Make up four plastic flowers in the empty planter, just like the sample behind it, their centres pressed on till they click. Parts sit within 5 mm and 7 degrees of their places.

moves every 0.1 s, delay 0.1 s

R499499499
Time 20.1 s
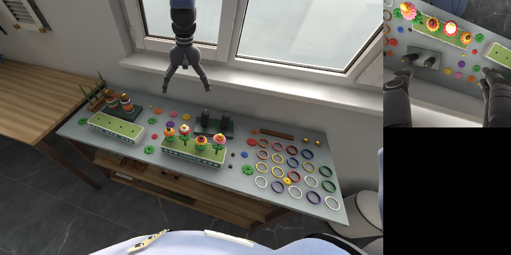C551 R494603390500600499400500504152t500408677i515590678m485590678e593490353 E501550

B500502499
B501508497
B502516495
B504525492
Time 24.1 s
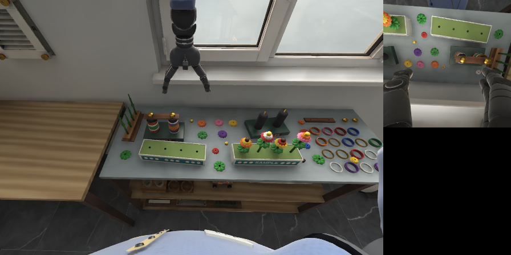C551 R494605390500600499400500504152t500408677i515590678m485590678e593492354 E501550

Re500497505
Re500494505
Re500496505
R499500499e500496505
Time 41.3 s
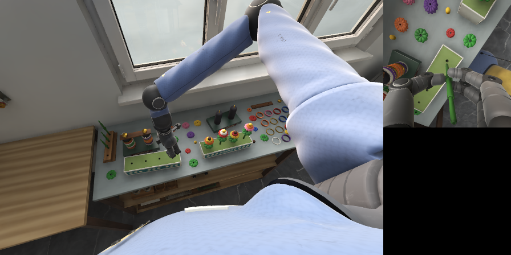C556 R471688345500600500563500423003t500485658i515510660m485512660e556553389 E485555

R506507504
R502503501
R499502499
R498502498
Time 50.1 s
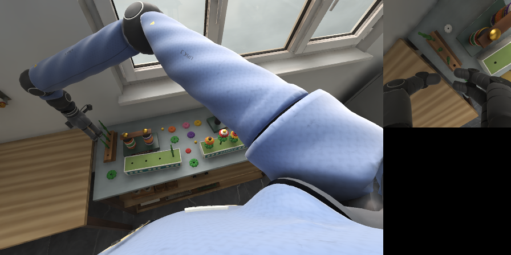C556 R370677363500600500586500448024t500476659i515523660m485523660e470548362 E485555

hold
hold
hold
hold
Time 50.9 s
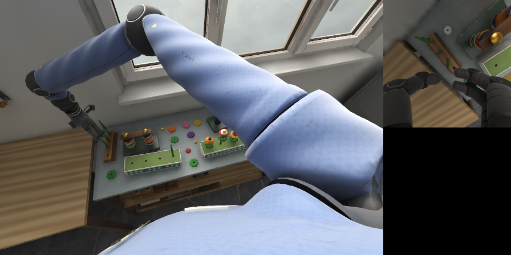C556 R372681365500600500586500448024t500476659i515523660m485523660e471550363 E485555

R501531499
R500533499
R500535499
R501535499
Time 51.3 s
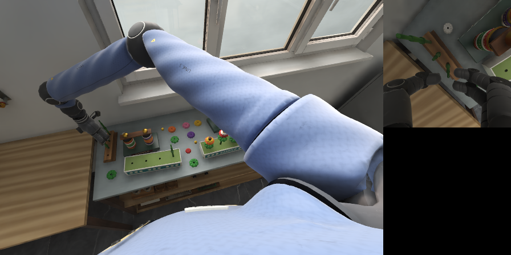C556 R372697366500600499586499448024t500476659i515523660m485523660e469561360 E485555

R501535499
R500533500e498535492
R500529499e498534492
R501520499e499523494
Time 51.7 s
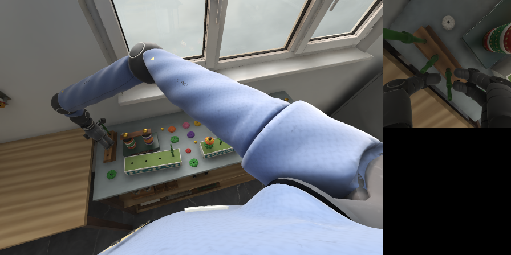C556 R372710366500600499586499448024t500476659i515523660m485523660e468573357 E485555

R501510499
hold
hold
hold
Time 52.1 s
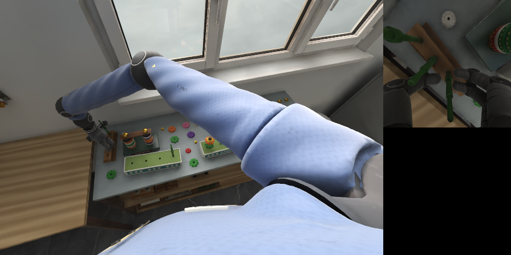C556 R372714366500600500586500448024t500476659i515523660m485523660e468576357 E485555

hold
hold
hold
R501499499t500506500i500495500m500495500
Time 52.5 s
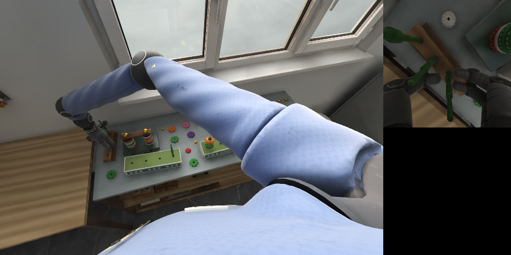C556 R372713366500600500586500448024t500476659i515523660m485523660e468576357 E485555

hold
Ri500495500m500495500
Rt500503500i500495500m500495500
Rt500503500i500495500m500495500
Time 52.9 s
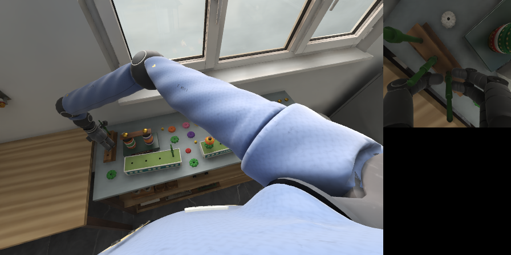C556 R372714366500600500586500448012t500482659i515517660m485517660e468576357 E485555

Rt500503500i500495500m500495500
Rt500504500i500495500m500495500
Rt500499500i500495500m500499500
Ri500495500
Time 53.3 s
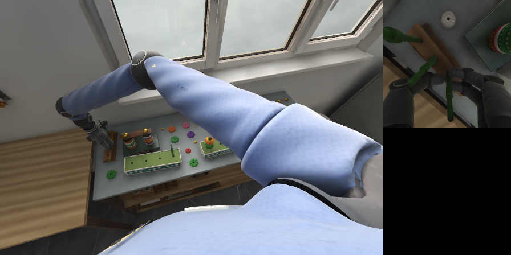C556 R372714366500600500586500448005t500485659i515511660m485513661e468576357 E485555

Rt500501499i500500499m500498499
Rt500504498i500500499m500497499
hold
Ri500499499
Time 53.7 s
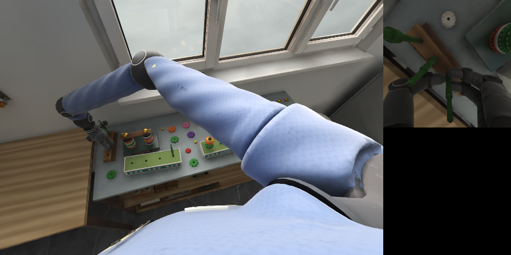C556 R372714366500600500586500448004t500485658i515510660m485512660e468576357 E485555

Rt500502499
hold
hold
hold
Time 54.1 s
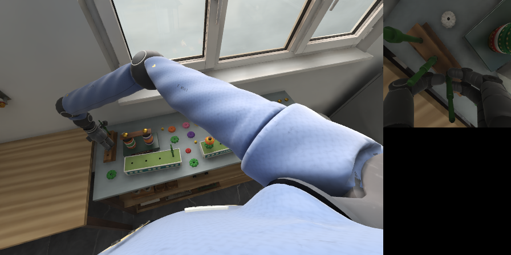C556 R372714366500600500586500448004t500485658i515510659m485512660e468576357 E485555

hold
hold
hold
R501491499
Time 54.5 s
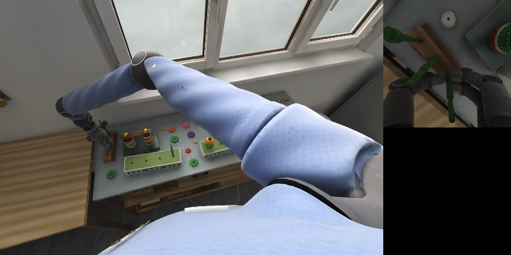C556 R372714366500600500586500448004t500485658i515510659m485512660e468576357 E485555

R501483499
R501479500
R500478499
R500471499
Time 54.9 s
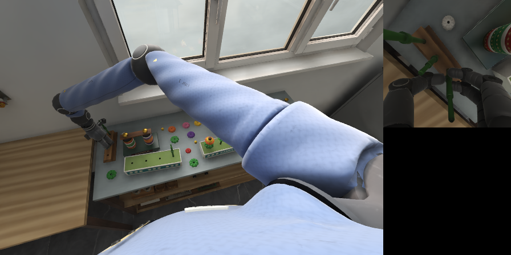C556 R372706366500600500586500448004t500485658i515510659m485512660e469571359 E485555

R501461499
R503451499i500499500m500497498
R506447497m500496498
R514453495
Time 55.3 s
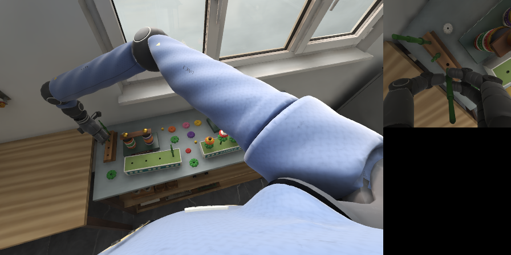C556 R373688365500600500586500448003t500485658i515510659m485512660e473559364 E485555

R524464493500501499500t500503499
R535477490500504500500
R545488487499507500500
R554495485499508499500i500498500e545499524
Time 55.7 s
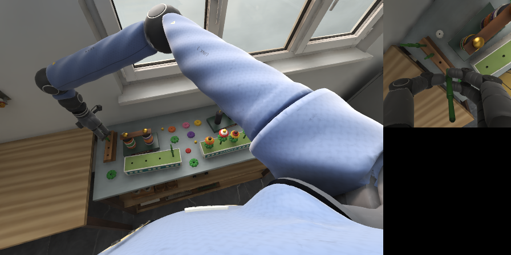C556 R386677362499600501583501444003t500485658i515510660m485512660e487552373 E485555

R557499484499508499500
R557500483499507499500
R557501483499507499500e544501518
R557501483499507499500
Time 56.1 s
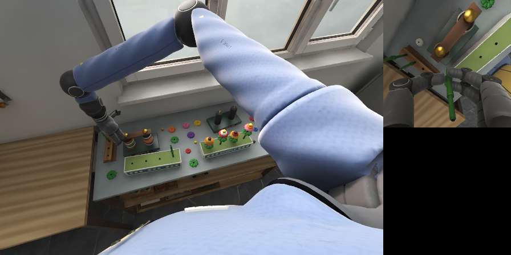C556 R409678355499600501576501435003t500485659i515509660m485512660e506552381 E485555

R557502483499508499500
R556506483499510499500
R555509484499511499500
R553515484499508499500
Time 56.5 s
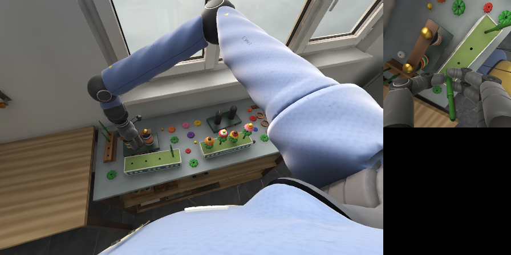C556 R432680348499600500567501426003t500485659i515509660m485512660e525555386 E485555

R550522485500505499500t500502499i500499499
R540531487500503499500i500500499e530521504
R529535490e520524501
R516532494e510522499
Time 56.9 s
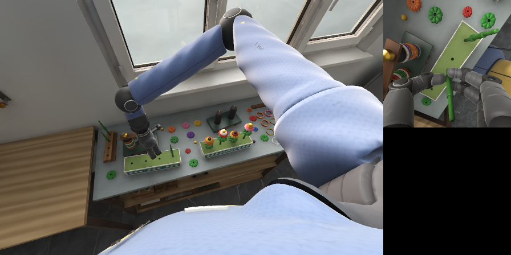C556 R449691343500600500563500422003t500485659i515510660m485512660e537562388 E485555

R506524497
R501513499
hold
hold
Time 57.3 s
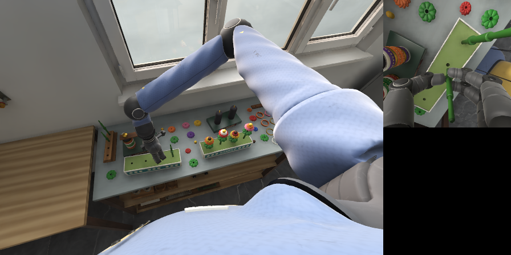C556 R452698342500600500563500422003t500485659i515510659m485512660e538567387 E485555

hold
hold
R499499499
R498499499
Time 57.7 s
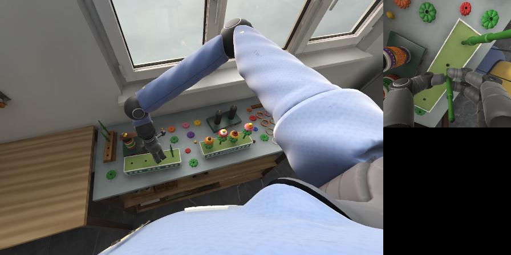C556 R452698342500600500563500422003t500485659i515510659m485512660e538567387 E485555

R497500499
hold
R499499498
hold
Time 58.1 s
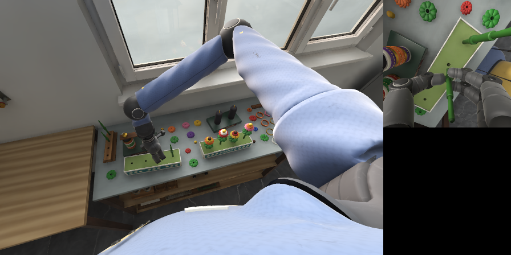C556 R451698342500600500563500422003t500485659i515510659m485512660e537567387 E485555

hold
hold
hold
hold
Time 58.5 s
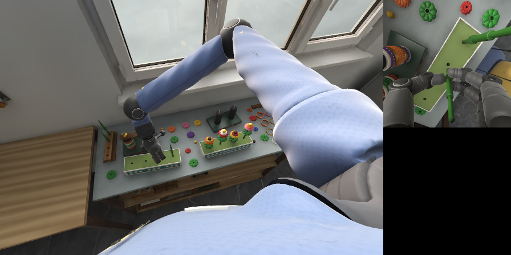C556 R451698342500600500563500422003t500485659i515510659m485512660e537567387 E485555

R504502502
R508505505
R506506504
R502504501
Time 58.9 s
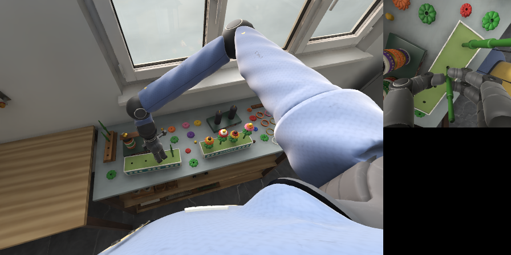C556 R453700344500600500563500422003t500485659i515510659m485512660e540568387 E485555

R499503499
R499502498
R499502498
R500503498
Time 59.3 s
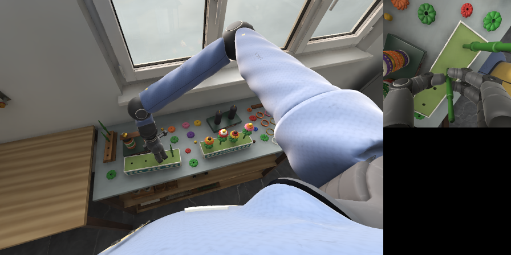C556 R453702344500600500563500422003t500485659i515510659m485512660e540569387 E485555

hold
hold
hold
hold
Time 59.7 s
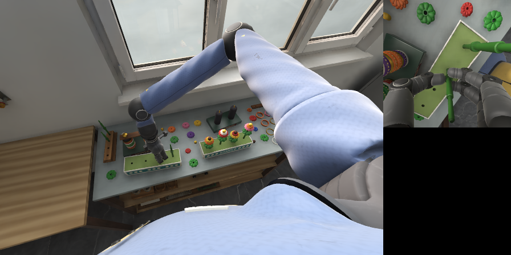C556 R453702344500600500563500422003t500485659i515510659m485512660e540570387 E485555

hold
R499503499
R499508499
R499511499
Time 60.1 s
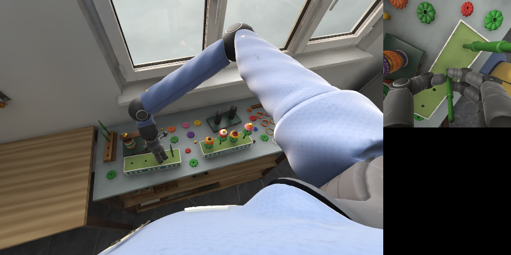C556 R453704344500600500563500422003t500485659i515510659m485512660e540571387 E485555

R499511500
R499510500
R499508499
R499505499
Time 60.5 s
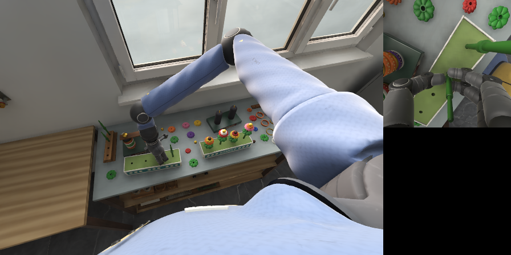C556 R453709344500600500563500422003t500485659i515510659m485512660e539574386 E485555

hold
hold
hold
Rt500501500m500498499
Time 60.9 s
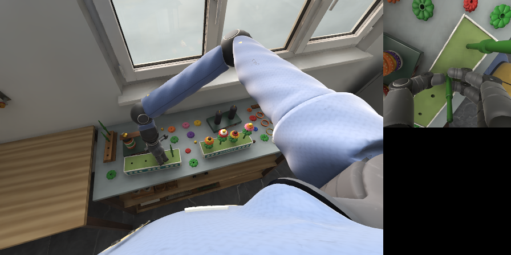C556 R453709344500600500563500422003t500485659i515510659m485512660e539575386 E485555

Rt500500499m500499500
Rt500498500i500502500m500502500
Rt500497500i500503500m500503500
Rt500496500i500505500m500504500
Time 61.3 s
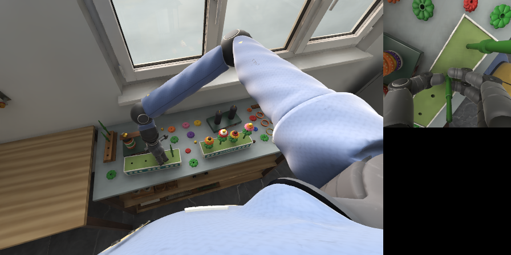C556 R453709344500600500563500422006t500483659i515511659m485513660e539575386 E485555

R500499499t500494500i500510500m500508500
Rt500496500i500510501m500508500
hold
Ri500502501m500501500
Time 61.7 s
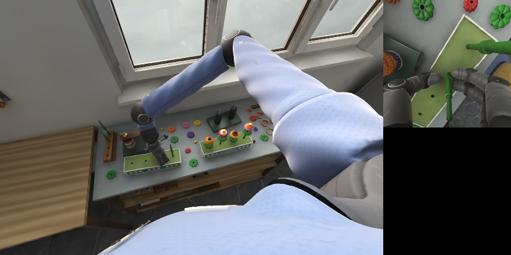C556 R453709344500600500563500422020t500478659i515521660m485521660e540575386 E485555

hold
Ri500499500
hold
hold
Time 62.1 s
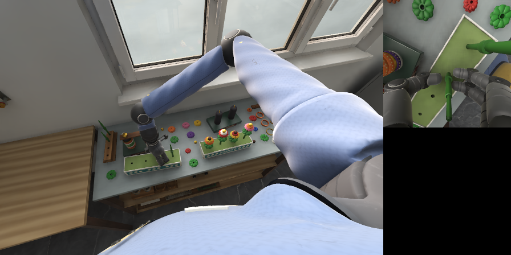C556 R453709344500600500563500422020t500478659i515521660m485521660e540575386 E485555

R499491499t500492500i500508500m500508500
R499484499t500484502i500516503m500516503
R500480499t500485503
R500478498500501500500e503484503
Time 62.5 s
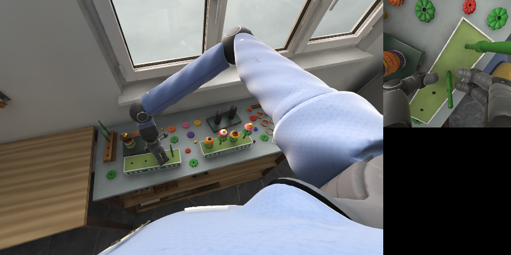C556 R453705344500600500563500422041t500468660i515531662m485531662e540573387 E485555

R500468499500503500500e505478504
R502459498500505500500e507473504
R507451499500507500500e513469504
R512448498499508499500e518467504
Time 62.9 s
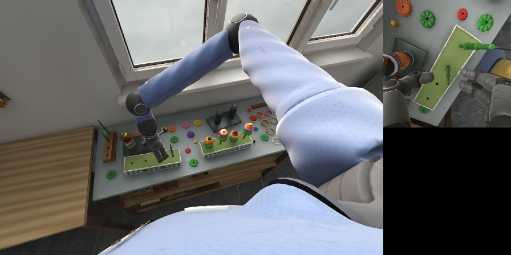C556 R455689344499600500558501418052t500462662i515536663m485536663e543560388 E485555

R519451498499509499500e523467503
R524457498500511499500e527468503
R528468498500513499500
R532478497499516499500e527467499
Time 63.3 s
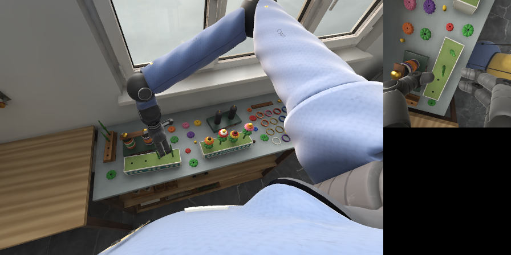C556 R462672344499600501547501412052t500462662i515537663m485536663e550550389 E485555

R540488497499517499500e535474498
R546495498500517500500e548489497
R545506497499516500500e549506496
R538515498499516500500
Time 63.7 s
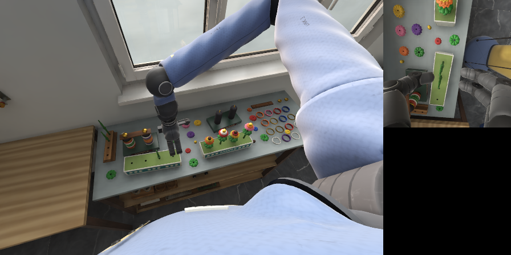C556 R482669343499600500521500402052t500462662i515537663m485536663e570541388 E485555

R532528498500515499500
R527537498500513499500
R521545498500510499500
R516549499500508500500e517538494
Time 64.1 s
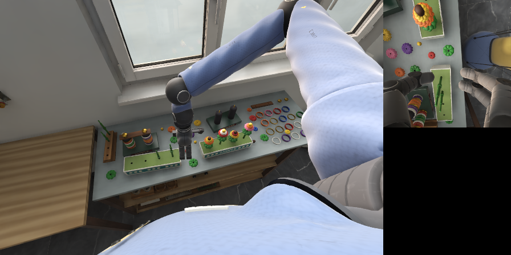C556 R493684342500600499502499400052t500462662i515537663m485536663e581554386 E485555

R511552498501506500500e512539495
R508553499501506500500e509540494
R505551499500505500500e506539493
R502547499500505501500
